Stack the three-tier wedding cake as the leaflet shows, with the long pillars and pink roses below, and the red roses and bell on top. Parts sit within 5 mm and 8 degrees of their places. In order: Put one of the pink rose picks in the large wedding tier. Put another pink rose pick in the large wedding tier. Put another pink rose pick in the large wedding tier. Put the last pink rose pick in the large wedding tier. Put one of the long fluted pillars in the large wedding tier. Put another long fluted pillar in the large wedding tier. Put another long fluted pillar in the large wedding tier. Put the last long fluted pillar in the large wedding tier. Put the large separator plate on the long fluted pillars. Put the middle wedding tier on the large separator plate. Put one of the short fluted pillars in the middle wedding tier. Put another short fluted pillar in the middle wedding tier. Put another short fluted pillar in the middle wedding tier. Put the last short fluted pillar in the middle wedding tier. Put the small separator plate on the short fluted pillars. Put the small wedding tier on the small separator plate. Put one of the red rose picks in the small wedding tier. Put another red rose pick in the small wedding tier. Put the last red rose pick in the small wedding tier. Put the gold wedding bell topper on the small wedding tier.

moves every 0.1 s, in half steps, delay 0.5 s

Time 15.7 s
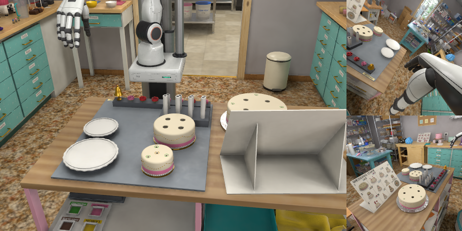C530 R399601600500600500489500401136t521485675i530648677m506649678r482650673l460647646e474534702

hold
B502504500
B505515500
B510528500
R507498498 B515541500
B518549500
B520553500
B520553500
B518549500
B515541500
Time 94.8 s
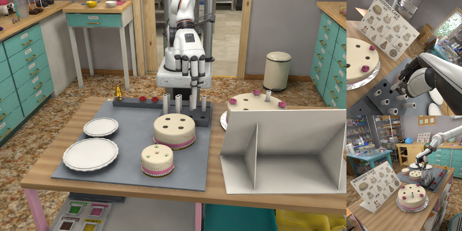C530 R522623529500600500514500401007t522551676i534579678m509579678r486560580l469559572e506534661

R604490484
R604502484
R603510483
R598518484500502497500
R587520488
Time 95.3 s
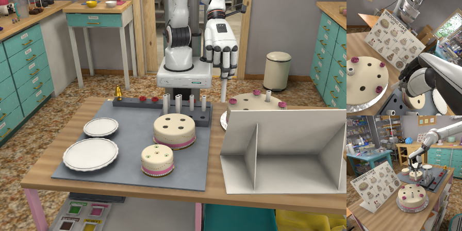C530 R550615525499600500513500401006t522551676i534579678m508579677r485561579l469560572e512536655

R562518492
R538512494499500499500
R515506498
R504500501
hold
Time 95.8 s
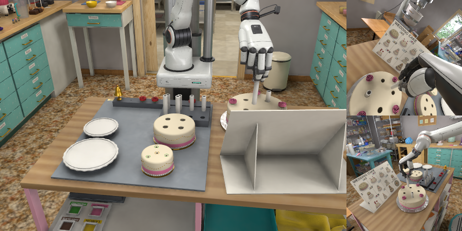C530 R576615520499600500511500401006t522551676i534579678m508579677r485561579l469560572e522541643

R497496503499500499500
hold
R497498503
hold
hold
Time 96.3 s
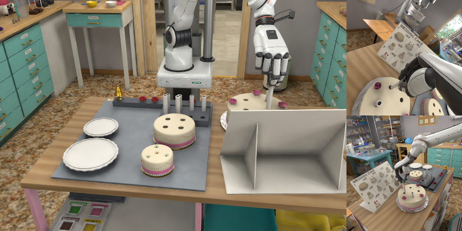C530 R589619518500600500510500401006t522551676i534579678m508579677r485561579l469560572e527544638

hold
R499498501
R500502500503500500500t500509497i499494498
R500504497
R500506497503500500500
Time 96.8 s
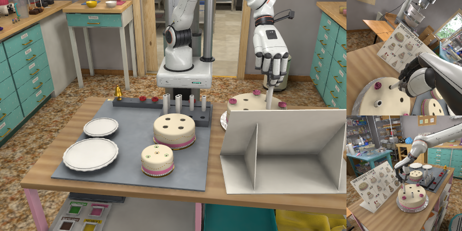C530 R589619518500600500510500401006t522551676i534579678m508579677r485561579l469560572e527544639

R500506500501500499500
R499506501
R499508501
R499508501
R499508501
R497508503
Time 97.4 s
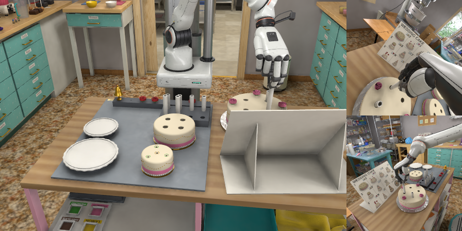C530 R589621517500600502510502401006t521551676i534579678m508579677r485561579l469560572e528545637

R497506503
hold
hold
R497514503
R497534503
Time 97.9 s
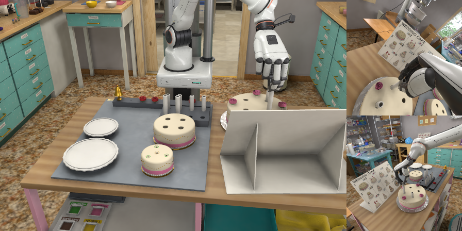C530 R589624517501600502510502401006t521551676i534579678m508579677r485561579l469560572e528545636

R497552503
R499560504
R499552504
R499538504t501507498i499496499m500497499
R497518503t500502500i499499500m500499500
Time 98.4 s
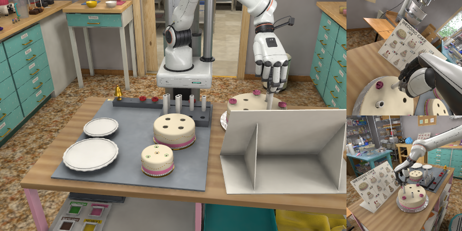C530 R589627517501600502510502401006t521551676i534579678m508579677r485561579l469560572e528545636

R499504501t500499500i500501500m500501500
Rt500499500i500501500m500501500
Rt500498500i500502500m500502500
Rt500498500i500502500m500503500
Rt500495500i500508500m500507500r500499502l500499502
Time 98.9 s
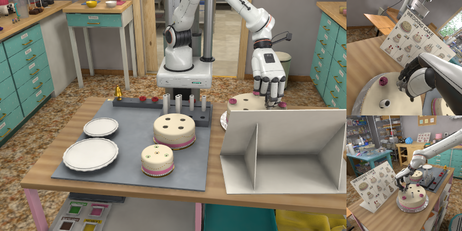C530 R589641517501600502510502401006t521551676i534579678m508579678r485561579l469560572e530547634

hold
Rt500498500r500497508l501497507
Ri499501500r500498506l502496506
Rm500501500l501498507
Rr500500503l501499505
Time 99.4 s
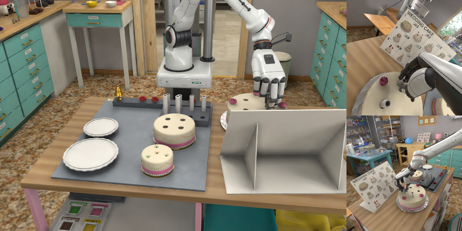C530 R589641517501600502510502401013t521548677i534582678m508582678r485561579l469560572e530547634

Rr500500503l500501504
Rr500500503l501500503
Rr500500503
Rr500500503
R497490503
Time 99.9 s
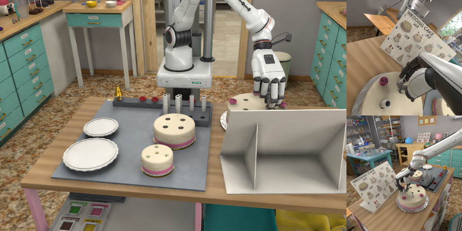C530 R589641517501600502510502401021t521545677i533588678m508588678r485558587l469555580e530547634

R497480503r500499502
R499468501
R497460503t500497500i500503500m500502500
R487460505m500503500
R473468505
R448480509
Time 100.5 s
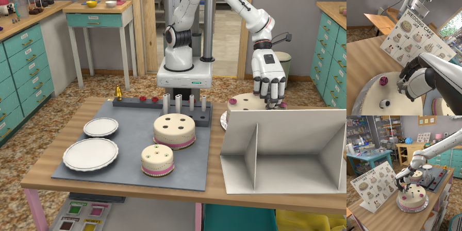C530 R589640517501600502510502401021t521545677i533588678m508588678r486558593l470555584e530547634

R426490516
R410494521500498500500
R401494523
R399494522
R399494522500498500500
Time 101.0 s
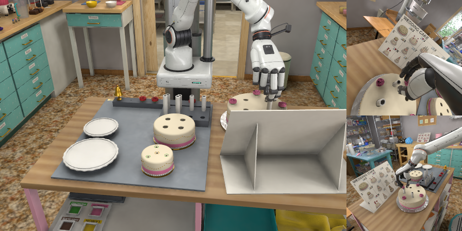C530 R587632517501600502510502401027t521542677i533590678m509591678r486557594l470555584e527545637

R401494523
R398494523
R399494522
R398496520500500503500
R399496522500498503500
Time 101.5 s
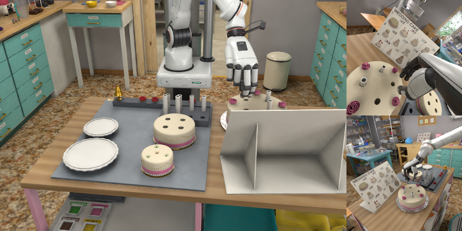C530 R562630522501600501511501401027t521542677i533591678m509591678r486557594l470555584e517538647

R398496523
R398494523
R399494522
R406496520499498501500
R416496518
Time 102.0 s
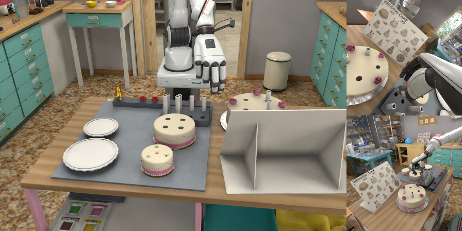C530 R535629528501600500513500401027t521542677i533591678m509591678r486557594l470555584e509535657

R438498514
R459498509
R480498504
hold
hold
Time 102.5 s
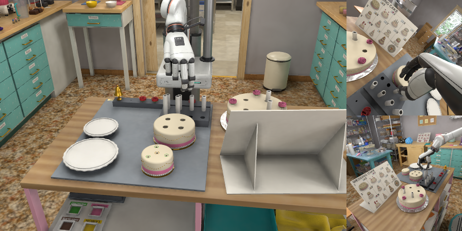C530 R508628533501600499514499401027t521542677i533591678m509591678r486557594l470555584e505534664

hold
hold
hold
hold
R506508500
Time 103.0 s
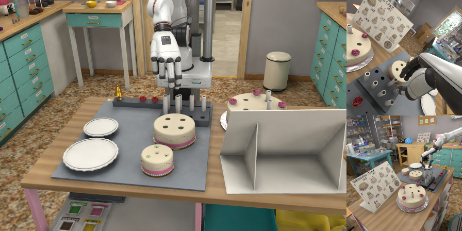C530 R499628535500600499515499401027t521542677i533591678m509591678r486557594l470555584e504534665

R513518495
R519532491
R519540491
R511542497500500500500
R503536500
R499528501
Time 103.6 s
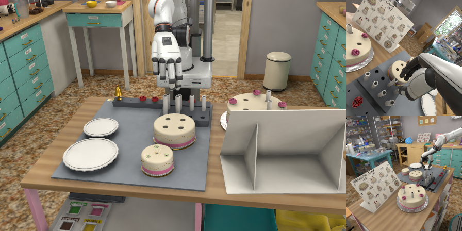C530 R499629535500600500515500401027t521542677i533591678m509591678r486557594l470555584e504534664

R499520501
R500510503
hold
hold
Rt501503500i500497500m500497500
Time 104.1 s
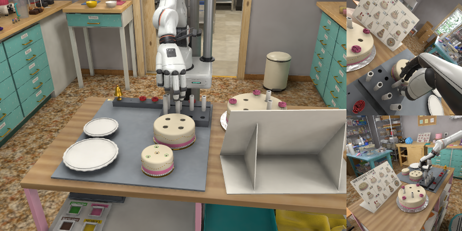C530 R503640533500600500515500401027t521542677i533591678m509591678r486557594l470555584e504535659

Rt501506500i500495500m500495500
Ri500494500m500495500
Rt500505500i500494500m500495500
Rt500504500i500494500m500495500
Rt500504500i500494500m500495500
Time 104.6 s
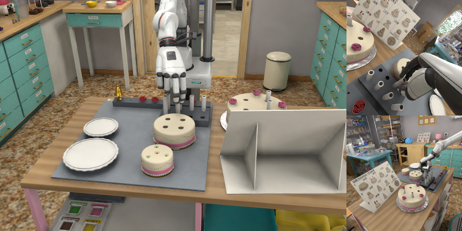C530 R503642533500600500515500401027t521542677i533591678m509591678r486557594l470555584e504535658

Rt500504500i500494500m500495500
Rt500499500i500499500m500495500
Rt500502499i500498499m500499499
Rt500507497i499497498m500498498r500501498l500500499
Rt500510497i499496498r500500496l501500496
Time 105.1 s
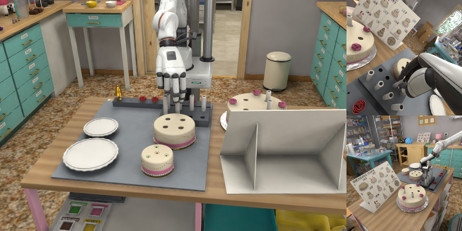C530 R503642533500600500515500401011t522550677i534582678m508583678r486557594l470555584e504535658

Rt500508498i499496499r500500496l501501496
Rm500497499r500500496l501501496
Rt501506499r500500496l501501496
Rr500501496
Rr500501496l500501497
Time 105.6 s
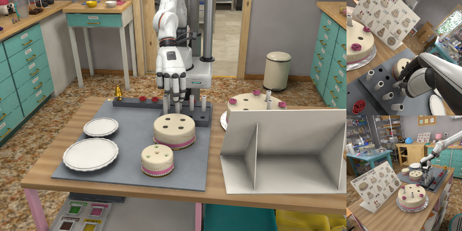C530 R503642533500600500515500401008t521551676i534579678m509581678r486557593l470555584e504535658

Rt501507498r500501496l500501497
hold
R499488501r500501497l500501497
R499476501
R499460501r499502498l500501498
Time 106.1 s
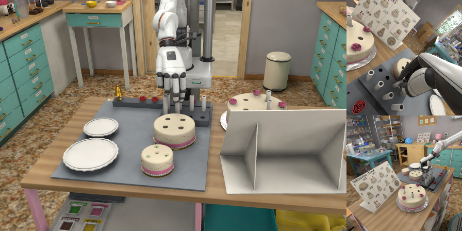C530 R503642533500600500515500401007t521551677i534579678m509581678r486557586l470557577e504535658

R501446501
R511434502
R526428505t501508498i499495498m500496498r500502499
R550438508
R571448511t501509497m500495498r500501499
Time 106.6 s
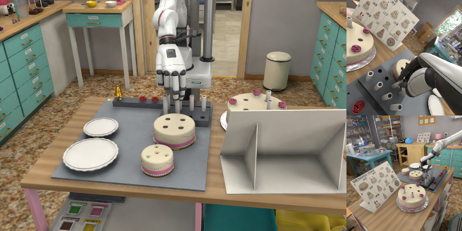C530 R503639533500600500515500401007t521551677i534579678m509581678r486559582l469558573e504534659

R584456515500502500500m500496498l500501500
R587456514r500500499
R590458514501502499500
R591458513
R590464514
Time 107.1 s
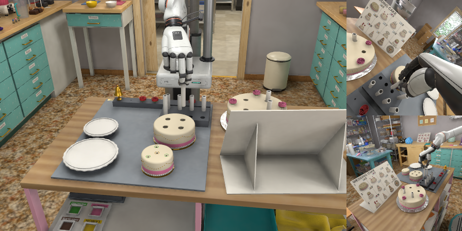C530 R511622534500600500514500401007t521551677i534579678m509580678r486561580l469559573e505534665

R593468514501500499500
R594484516501502499500
R594498516
R593514514
R588524516500500500500
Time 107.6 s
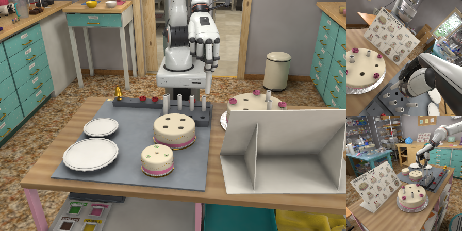C530 R535611537500600500512500401007t522552676i534579678m509581678r486561580l468560572e506533670

R571536514
R551538509500502497500
R527536506
R509528505
R499516501
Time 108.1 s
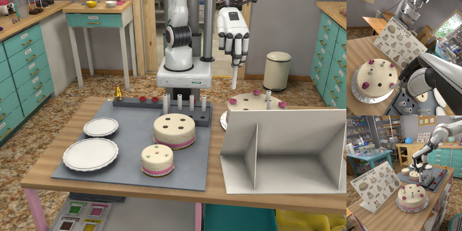C530 R562610541499600500511500401007t522552676i534579678m509581678r486561580l468560572e509533667

R497504500
hold
R497498503
hold
hold
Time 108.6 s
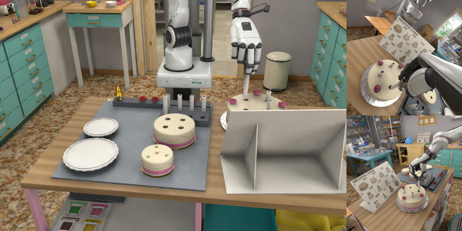C530 R572619543499600501510501400007t522552676i534579678m509581678r486561580l468560572e513534662

hold
hold
R500502497t502509497
R503506494499500499500
R503506497
R499500501
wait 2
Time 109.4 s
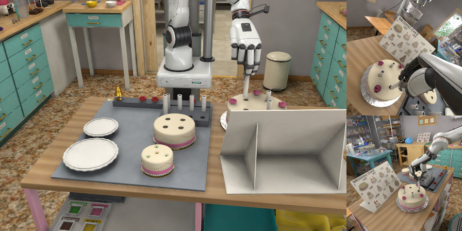C530 R572620543500600500510500400007t522552676i534579678m509581678r486561580l468560572e513534662

hold
R499502501
R499506504
R497508503
R499506501
R499506501
R497508503
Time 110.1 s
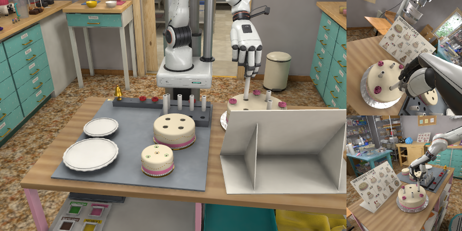C530 R572621542500600500510500400007t522552676i534579678m509580678r486561580l468560572e513534662

R496508502
R497506500
R499502501
hold
hold
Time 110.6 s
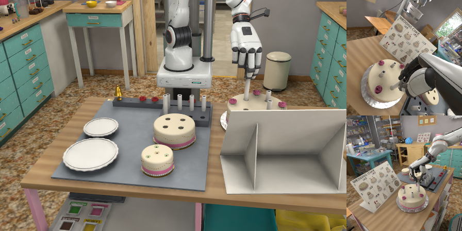C530 R573623542500600500510500400007t522552676i534579678m509580678r486561580l468560572e514534661

hold
R497516500
R496534502
R497554503
R499560501
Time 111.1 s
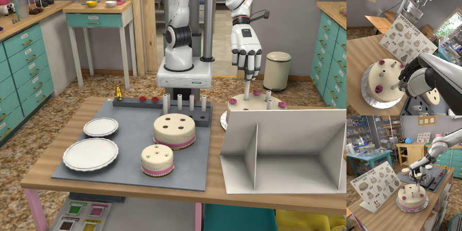C530 R573625542500600500510500400007t522552676i534579678m509580678r486561580l468560572e514534661

R497554503
R497538503t501506499i499496499m500497499
R497518503t500502500i500499500m500499500
Rt500499500i500501500m500501500
Ri500501500m500501500
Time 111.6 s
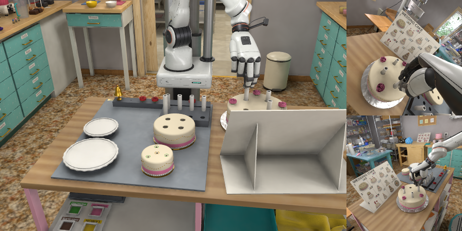C530 R573634542500600500510500400007t522552676i534579678m509580678r486561580l468560572e515535659

Rt500498499i500502499m500502499
Rt500498500i500503500m500503500
Rt500494500i500507500m500506500r500499502l500499502
Ri500507500r500500505l500500504
Rt500497500r500498505l501498505
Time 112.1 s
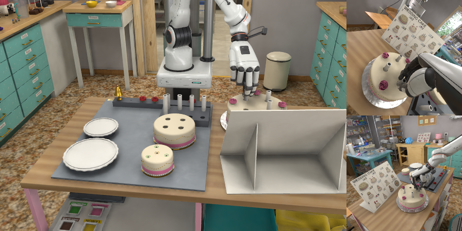C530 R572641542500600500510500400009t522550676i534580679m509581678r486561580l468560572e516536656

Rr500495506l502497508
Rr500497506l501498505
Rr500498505l500500504
Ri500499500l500500502
Rr500500503l501499503
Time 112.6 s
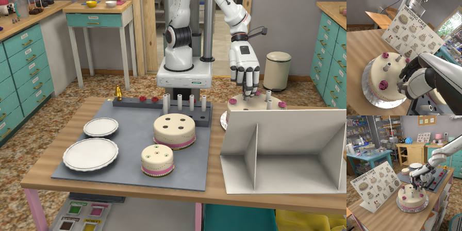C530 R573641542500600500510500400022t522545676i534588678m509588678r486560583l468559575e516536656

hold
Rr500501502
R499490501r500501502
R499480501
R497468500
R496462502t499497500i500503500m500503500
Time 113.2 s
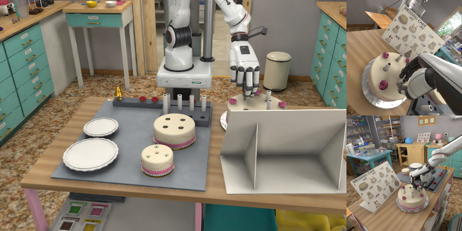C530 R572641542500600500510500400022t522545676i534588678m509588678r486556592l470556584e516536656

R486462501501500499500
R470468500
R443480497
R419490497
R402496497500502500500
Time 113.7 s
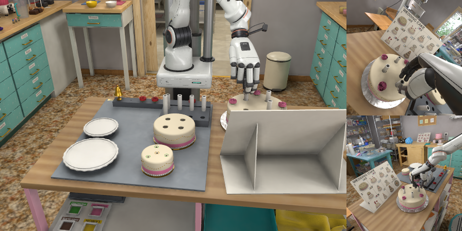C530 R572636542500600500510500400022t522545676i534588678m509588678r486557594l470556584e516535658

R396494495
R394494495
R391496495500502503500
R391494495
R392494496
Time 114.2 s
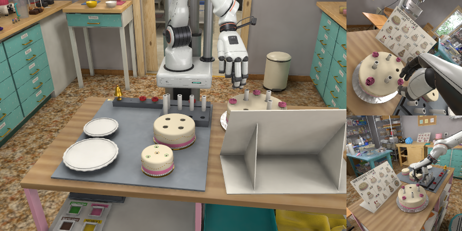C530 R558631541501600500510500400028t521542676i534591678m509591678r486557594l470556584e511534663

R392494496499502501500
R394494495500504503500
R394496495
R394496495
R398496496
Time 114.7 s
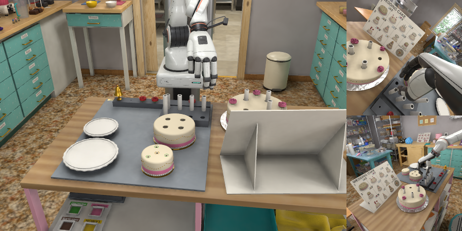C530 R529630539501600500509500400028t521542676i534591678m509591678r486557594l470556584e507533668

R408496497499502501500
R432496497
R456498501501502501500
R480498501
R494498500
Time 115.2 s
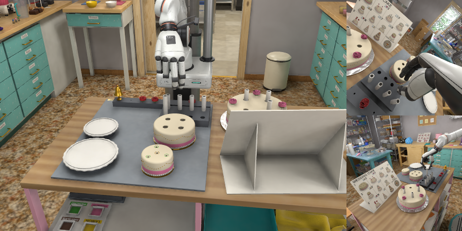C530 R500628538501600500507500400028t521542676i534591678m509591678r486557594l470556584e505533668

hold
hold
hold
hold
hold
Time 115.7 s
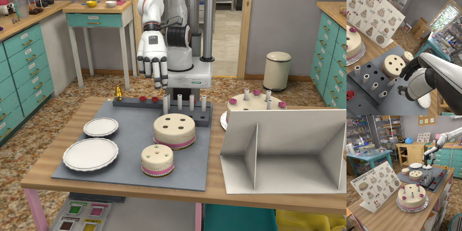C530 R487628537501600500506500400028t521542676i534591678m509591678r486557594l470556584e503534665

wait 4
R507508495
R514518491
R518532489
R517542491
R510542495
R503536500
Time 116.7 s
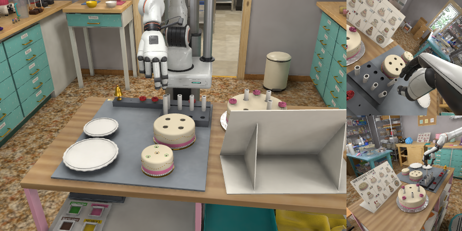C530 R487628537500600500506500400028t521542676i534591678m509591678r486557594l470556584e503534665

R500526503
R499520504
R499512501
R499504501
hold
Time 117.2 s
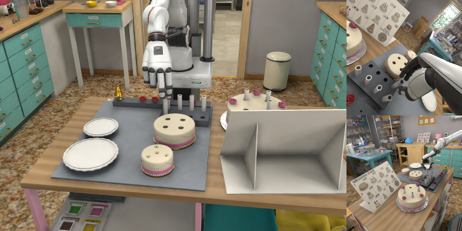C530 R491638534500600501506501400028t521542676i534591678m509591678r486557594l470556584e502534660

Rt500502500i500497500m500497500
Rt500504500i500495500m500495500
hold
Rt500504500i500495500m500495500
Ri500495500m500495500
Rt500503500i500495500m500495500
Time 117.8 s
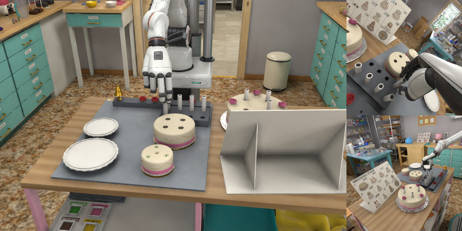C530 R490642534500600500506500400028t521542676i534591678m509591678r486557594l470556584e502535658

Rt500503500i499495500m500495500
Rt500503500i499495500m500495500
Rt500504500i500494500m500495500
Rt500501499i500499499m500499499
Rt500505498i499499498m500499498r500500498l500500499
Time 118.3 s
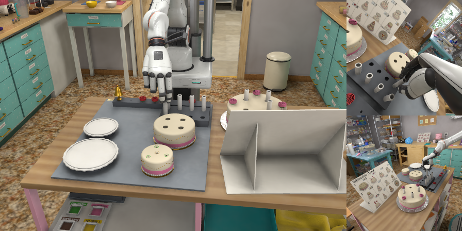C530 R490642534500600500506500400016t521547676i534584678m509584678r486557594l470556584e502535659

Rt501509497i499498498m499497498r500500496l501500496
Rt501510498i499496499r500500496
Rt501508498r500500496l501501496
Rm500496498r500500496l501501496
Rt500508498i499494498m500495498r500500496
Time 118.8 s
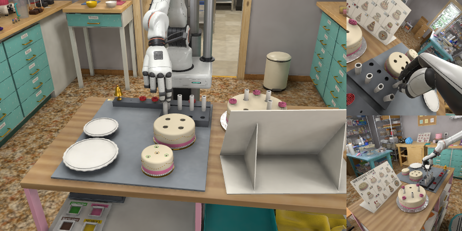C530 R490642534500600500506500400009t521548677i534578679m509578678r486557594l470556584e502535659

Rr500501496l500501497
R500496503r500501496l500501497
R500488503
R499476501r499501496l500501497
R500460500
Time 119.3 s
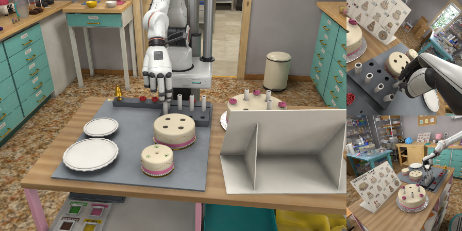C530 R490642534500600500506500400007t522551676i534579678m508579678r486557588l470557579e502535659

R501444501
R510424501r500502498l500501499
R522414496
R545422492
R569438490
